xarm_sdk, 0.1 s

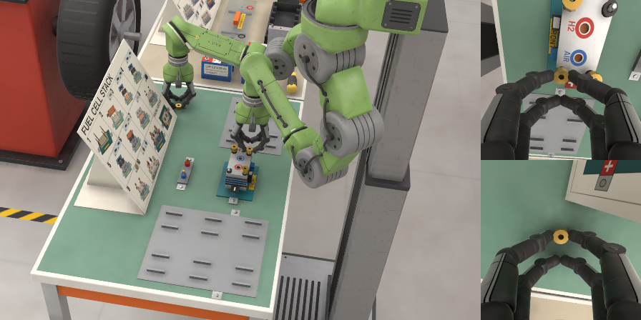R 510 -242 14, 0 1 -100, 97 26 1, 15, tips 18 -15 147, 18 16 147, -18 6 143, -18 -8 144. L 251 2 91, 0 1 -100, 99 10 0, 14, tips 19 15 146, 18 -15 146, -18 -5 143, -18 6 143. Base. Camera 117 1385 1296, 8 -73 -67, -99 -16 5
right.set_servo_cartesian([510.4, -242.3, 13.6, 179.7, -0.3, 105.1])
right.set_gripper_position(101)
right.move_thumb(18.5, -15.1, 147.0)
right.move_index(18.4, 16.0, 146.9)
right.move_middle(-18.4, 5.9, 143.2)
right.move_ring(-18.4, -8.4, 144.0)
left.set_servo_cartesian([250.9, 2.0, 91.3, 179.8, -0.3, 95.8])
left.set_gripper_position(95)
left.move_thumb(18.9, 15.0, 146.1)
left.move_index(18.4, -15.1, 146.2)
left.move_middle(-18.4, -5.5, 142.7)
left.move_ring(-18.4, 5.5, 142.7)
base.move(0.0, 0.0, 0.0)

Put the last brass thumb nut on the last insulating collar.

right.set_servo_cartesian([510.5, -242.1, 13.2, 179.6, -0.3, 105.1])
right.set_gripper_position(0)
right.move_thumb(18.5, -7.1, 144.0)
right.move_index(18.4, 3.8, 142.8)
right.move_middle(-18.4, 4.4, 143.2)
right.move_ring(-18.4, -7.0, 143.6)
left.set_servo_cartesian([241.8, 4.1, 91.9, 179.7, 0.2, 65.3])
left.set_gripper_position(3)
left.move_thumb(18.8, -0.8, 139.2)
left.move_index(18.4, 7.6, 136.2)
left.move_middle(-18.4, 7.3, 136.8)
left.move_ring(-18.4, -7.0, 136.6)
base.move(-0.1, 0.0, 0.0)
